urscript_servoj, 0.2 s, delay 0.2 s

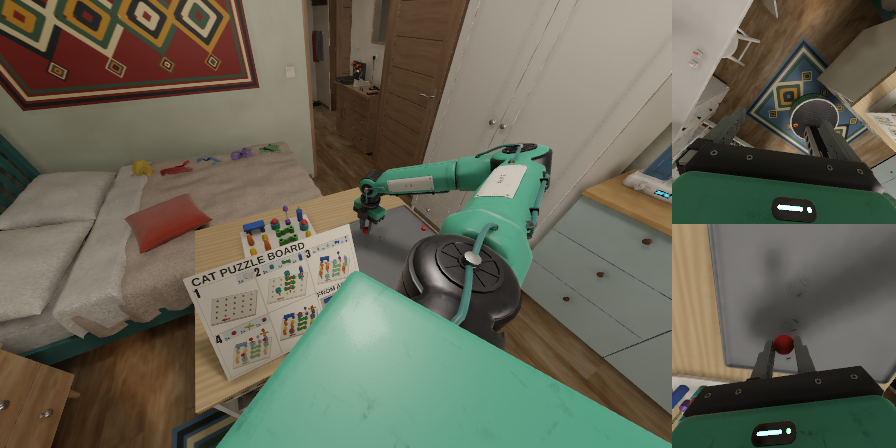R joints 92 100 -117 101 -96 65 -75, 361 -650 85, 1 0 -100, -98 20 -1, 28. L joints 140 67 -124 99 110 -100 28, 518 460 447, 0 0 -100, 0 -100 0, 110. Torso joints 737. Base. Head -55 43. Camera 100 -69 696, 42 -60 -68, -82 -57 0
servoj([1.6042, 1.7395, -2.0417, 1.7706, -1.6751, 1.1318, -1.3130]) # right
rq_move(190) # right
servoj([2.4479, 1.1766, -2.1656, 1.7276, 1.9112, -1.7522, 0.4849]) # left
rq_move(0) # left
set_torso([0.737])
set_base([0.000, 0.000, 0.0000])
set_head([-0.9614, 0.7509])

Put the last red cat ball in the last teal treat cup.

servoj([1.5887, 1.5569, -1.9747, 1.8416, -1.6763, 1.1888, -1.0455]) # right
rq_move(255) # right
servoj([2.4490, 1.1781, -2.1655, 1.7289, 1.9112, -1.7529, 0.4852]) # left
set_base([0.000, 0.000, -0.0005])
